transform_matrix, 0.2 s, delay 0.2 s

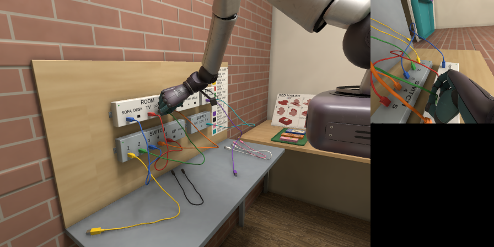R 674 -30 1114, 74 1 -67, 0 100 0, 0, tips 20 38 103, 20 50 103, 7 45 63, -10 43 56, -22 42 51. Base. Camera 81 569 1278, 61 -76 -24, -79 -62 -4
matrix: -0.670 -0.005 0.743 0.674 -0.001 1.000 0.006 -0.030 -0.743 0.003 -0.670 1.114; gripper: 0.000; thumb: 0.020 0.038 0.103; index: 0.020 0.050 0.103; middle: 0.007 0.045 0.063; ring: -0.010 0.043 0.056; little: -0.022 0.042 0.051
base: 0.000 0.000 0.000

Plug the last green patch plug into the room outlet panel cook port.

matrix: -0.669 -0.004 0.743 0.691 -0.002 1.000 0.003 -0.030 -0.743 0.001 -0.669 1.118; thumb: 0.020 0.053 0.096; index: 0.022 0.037 0.098
